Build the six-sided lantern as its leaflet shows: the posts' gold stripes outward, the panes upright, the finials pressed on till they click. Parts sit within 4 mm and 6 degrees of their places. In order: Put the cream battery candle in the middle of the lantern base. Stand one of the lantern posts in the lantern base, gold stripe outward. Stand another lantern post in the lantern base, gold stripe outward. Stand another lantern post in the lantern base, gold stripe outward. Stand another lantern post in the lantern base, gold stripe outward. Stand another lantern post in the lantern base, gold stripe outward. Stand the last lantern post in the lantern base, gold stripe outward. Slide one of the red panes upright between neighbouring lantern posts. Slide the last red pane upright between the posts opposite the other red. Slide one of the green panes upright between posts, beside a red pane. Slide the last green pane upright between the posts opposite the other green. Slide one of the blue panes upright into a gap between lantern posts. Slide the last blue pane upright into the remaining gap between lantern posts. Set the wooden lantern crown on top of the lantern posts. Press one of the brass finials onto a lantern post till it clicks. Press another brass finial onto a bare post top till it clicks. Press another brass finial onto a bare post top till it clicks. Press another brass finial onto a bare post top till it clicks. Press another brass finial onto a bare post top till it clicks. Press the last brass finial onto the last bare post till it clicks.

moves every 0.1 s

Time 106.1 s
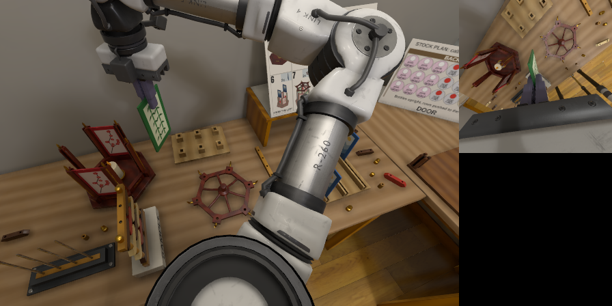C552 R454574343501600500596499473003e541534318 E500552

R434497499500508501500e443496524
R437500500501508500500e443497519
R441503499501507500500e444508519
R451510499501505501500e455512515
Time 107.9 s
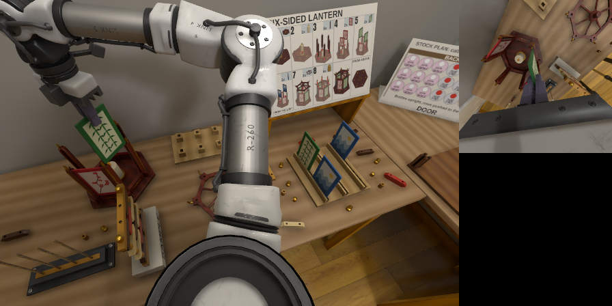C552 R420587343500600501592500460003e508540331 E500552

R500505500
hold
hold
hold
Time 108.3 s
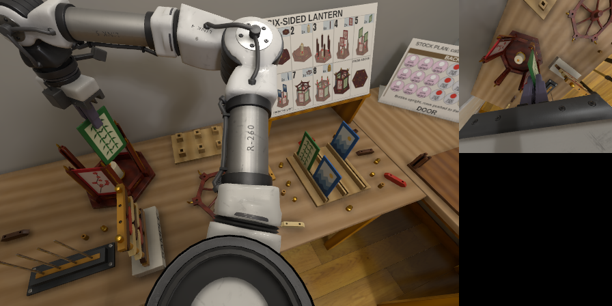C552 R420589343500600501592500460003e508541332 E500552

R500509500
R500520500
R500529500
R501533500
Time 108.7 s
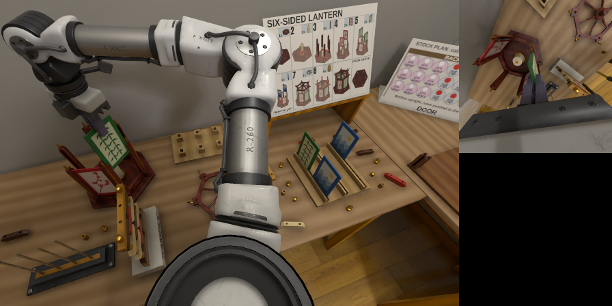C552 R420598343500600501592500460003e509544333 E500552

R500535500
R500536500
R500536500
R500535500e502520505
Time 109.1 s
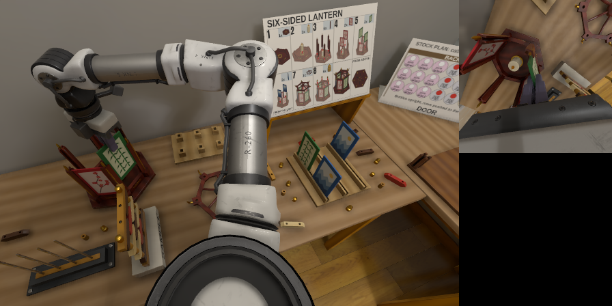C552 R420613344500600501592500460003e509551335 E500552

R500533500
R500530500
R500523500
R500515500
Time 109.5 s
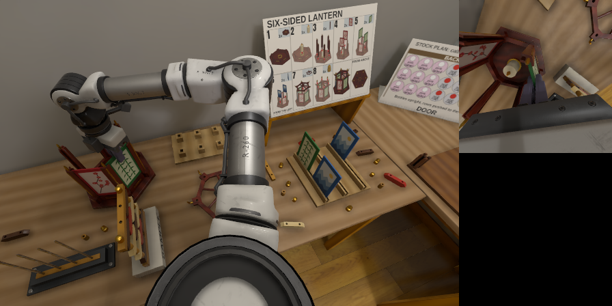C552 R420625344500600501592500460003e509558336 E500552

R501507500
R500502500
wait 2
R500502500500500500527
hold
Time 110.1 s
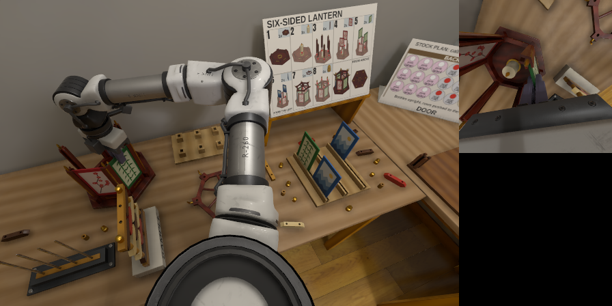C552 R420626344500600501592500460003e509559336 E500552

hold
hold
R500499500
hold
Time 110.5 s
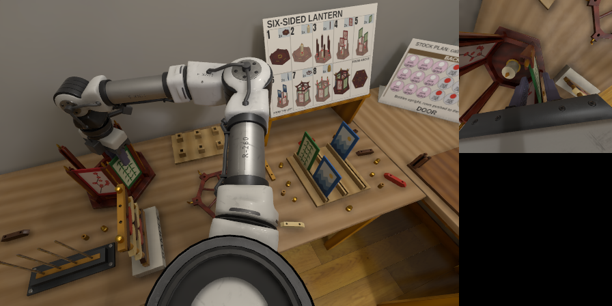C552 R420626344500600501592500460030e509559336 E500552

R500493500
R500483501
R508471502
R521462503500498500500
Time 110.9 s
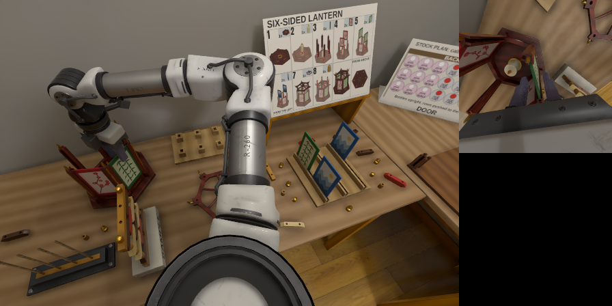C552 R421619344500600501592500460030e511555335 E500552

R538463506500495501500
R552474507500492500500
R561487509500491500500
R564496509499491500500e558506480
